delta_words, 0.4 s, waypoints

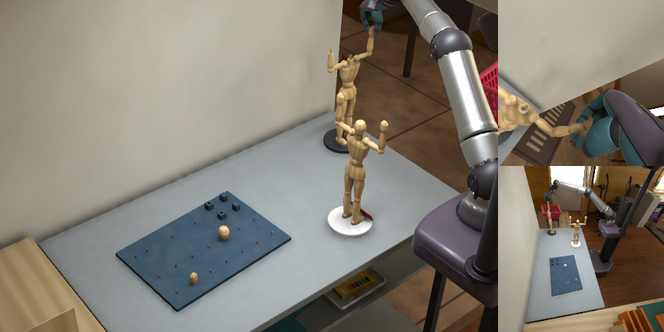R 382 1125 2153, 14 98 13, -63 -1 77, 7, tips 15 32 124, 15 62 125, 7 45 63, -10 43 56, -22 41 51. Base. Camera 1517, 0 61 79, 100 0 0

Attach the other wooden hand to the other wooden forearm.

R left 23 up 34 near 30 tipaway 0 open 6t500496500i500504500m500500504r500499504l500499503 B500500500
